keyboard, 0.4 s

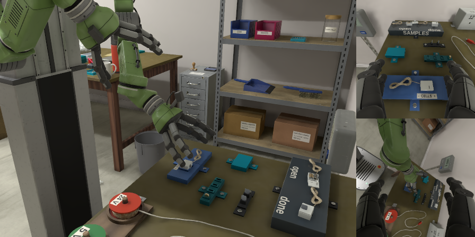R -112 138 691, 51 76 40, 84 -55 -3, 126, tips 18 -74 147, 18 74 147, -18 74 147, -18 -74 147. L 52 369 710, 72 58 -39, -47 0 -88, 126, tips 18 74 147, 18 -73 147, -18 -74 147, -18 74 147. Base. Camera 439, 0 38 93, 100 0 0

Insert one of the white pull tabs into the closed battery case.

L> d28 s36 k1 l2 x22 thumb 0 -14 -1 index 0 15 0 middle 0 14 0 ring 0 -15 -1
